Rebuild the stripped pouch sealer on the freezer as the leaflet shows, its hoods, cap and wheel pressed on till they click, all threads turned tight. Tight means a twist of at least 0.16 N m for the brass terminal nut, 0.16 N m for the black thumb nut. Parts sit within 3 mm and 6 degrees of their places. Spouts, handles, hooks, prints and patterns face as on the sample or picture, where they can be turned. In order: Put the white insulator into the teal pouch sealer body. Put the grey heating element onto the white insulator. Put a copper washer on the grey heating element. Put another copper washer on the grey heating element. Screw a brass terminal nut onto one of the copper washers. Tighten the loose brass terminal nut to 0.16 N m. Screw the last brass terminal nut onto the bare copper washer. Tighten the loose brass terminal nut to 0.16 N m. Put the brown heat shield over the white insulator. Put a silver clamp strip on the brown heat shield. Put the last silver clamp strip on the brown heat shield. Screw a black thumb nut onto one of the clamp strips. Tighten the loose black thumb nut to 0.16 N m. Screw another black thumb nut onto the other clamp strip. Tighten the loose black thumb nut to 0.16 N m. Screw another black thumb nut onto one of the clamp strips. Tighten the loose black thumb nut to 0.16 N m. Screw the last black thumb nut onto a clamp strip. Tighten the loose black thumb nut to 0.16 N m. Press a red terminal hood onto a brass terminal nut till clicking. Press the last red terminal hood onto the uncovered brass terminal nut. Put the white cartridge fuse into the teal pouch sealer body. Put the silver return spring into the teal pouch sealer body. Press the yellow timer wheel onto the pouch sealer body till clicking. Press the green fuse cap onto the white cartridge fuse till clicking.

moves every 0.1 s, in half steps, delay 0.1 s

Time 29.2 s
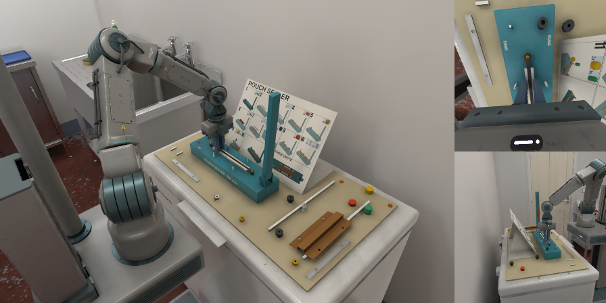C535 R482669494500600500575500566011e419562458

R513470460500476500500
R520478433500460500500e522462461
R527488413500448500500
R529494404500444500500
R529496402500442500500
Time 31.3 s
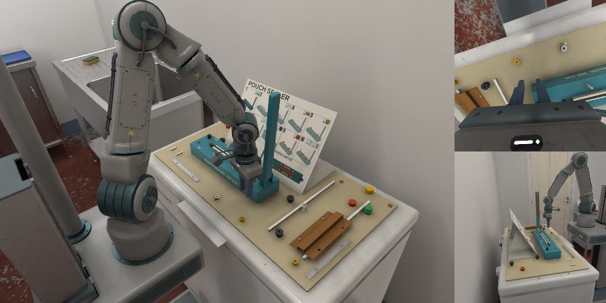C535 R503669432499600501453498588024e451541425

R500506493499496502500e513500490
R502506491498494503500e517500488
R502506491498494503500e522500487
R504508491498492503500e526498482
R506508489499490504500e528500479
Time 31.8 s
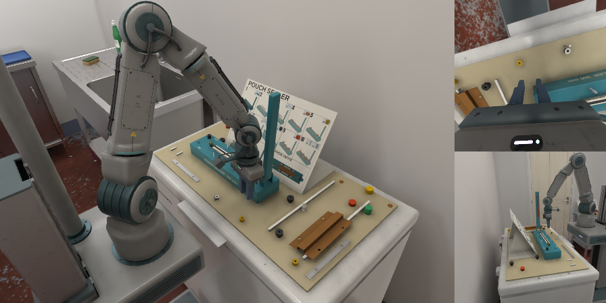C535 R504670430496600499449499586024e456541421

R507508488500490503500e526500475
R507506490500490503500e526498472
R507504490500490503500e526498469
R512502491500490500500e524498468
R513500492501488498500e520498467
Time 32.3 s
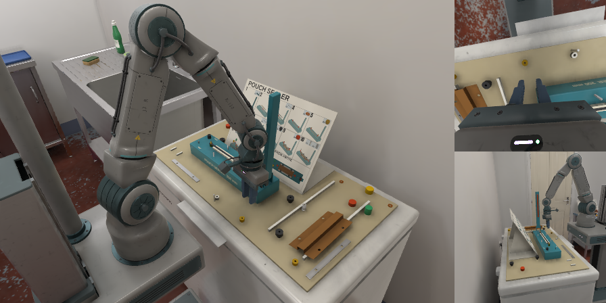C535 R506672427494600498441498581024e463541414

R515498494504488498500e517498468
R515498494504490498500e514498468
R514496495502492497500e512498471
R512494497502492497500e509498474
R512494497502494497500e507498478
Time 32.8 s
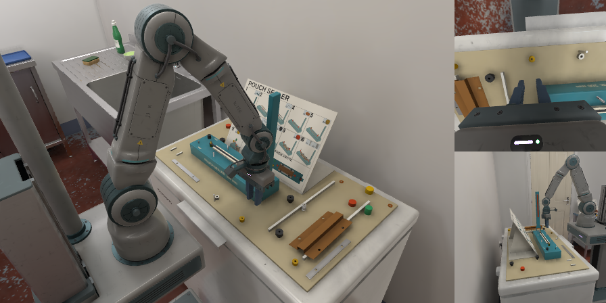C535 R510671425497600500433498574024e467540406

R511496498501496498500e505500484
R508496499501496498500e503500490
Re500498493
hold
hold
